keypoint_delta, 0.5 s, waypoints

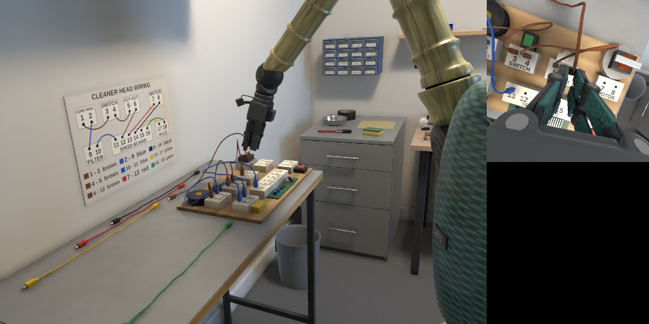R 5 355 1289, -30 95 7, 40 6 91, 11. Camera 499, -2 31 95, 100 6 0

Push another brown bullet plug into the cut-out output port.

R499553496503501514496500493
